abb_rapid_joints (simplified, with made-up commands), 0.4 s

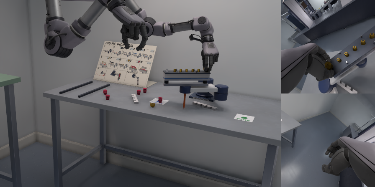R joints 13 17 128 15 -102 11, 480 -320 408, 1 1 -100, 100 -1 1, 32, tips 15 23 124, 23 71 125, 5 71 125, -11 40 66, -27 37 59. L joints 28 17 73 47 -84 -60, 575 317 230, 0 1 -100, -54 84 1, 25, tips 15 -27 124, 22 -67 125, 5 -68 125, -12 -42 56, -27 -39 52. Torso joints 634. Base. Camera 1003 -1310 564, -42 86 -28, 89 45 3
T_ROB_R: MoveAbsJ [13.4,16.5,127.5,15.4,-102.3,10.7], v10, fine, tool0;
T_ROB_R: g_MoveTo 32.4;
T_ROB_R: Set_thumb [14.9,23.3,123.9];
T_ROB_R: Set_index [22.6,70.9,124.8];
T_ROB_R: Set_middle [5.0,70.6,125.0];
T_ROB_R: Set_ring [-11.3,39.9,65.8];
T_ROB_R: Set_little [-27.0,37.3,59.2];
T_ROB_L: MoveAbsJ [28.3,17.0,73.5,47.2,-84.3,-60.3], v10, fine, tool0;
T_ROB_L: g_MoveTo 25.1;
T_ROB_L: Set_thumb [14.8,-26.9,124.1];
T_ROB_L: Set_index [22.2,-66.6,124.9];
T_ROB_L: Set_middle [5.0,-67.5,125.3];
T_ROB_L: Set_ring [-11.7,-41.8,55.7];
T_ROB_L: Set_little [-27.5,-39.0,51.8];
Set_torso [633.6];
Set_base [0.0,0.0,0.0];

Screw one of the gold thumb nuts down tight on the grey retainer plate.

T_ROB_R: MoveAbsJ [13.4,16.4,127.5,15.3,-102.3,10.6], v10, fine, tool0;
T_ROB_R: g_MoveTo 32.5;
T_ROB_R: Set_thumb [14.9,22.8,123.9];
T_ROB_R: Set_index [22.8,70.1,124.8];
T_ROB_R: Set_middle [5.0,70.8,125.0];
T_ROB_R: Set_ring [-11.5,40.5,65.2];
T_ROB_R: Set_little [-27.1,37.5,59.1];
T_ROB_L: MoveAbsJ [17.1,9.8,88.2,17.1,-69.0,-11.9], v400, fine, tool0;
T_ROB_L: g_MoveTo 31.3;
T_ROB_L: Set_thumb [15.6,-24.2,124.1];
T_ROB_L: Set_index [22.2,-69.3,124.9];
T_ROB_L: Set_middle [5.0,-70.6,125.3];
T_ROB_L: Set_ring [-11.7,-40.8,60.2];
T_ROB_L: Set_little [-27.5,-38.0,55.8];
Set_base [-0.1,0.0,0.0];
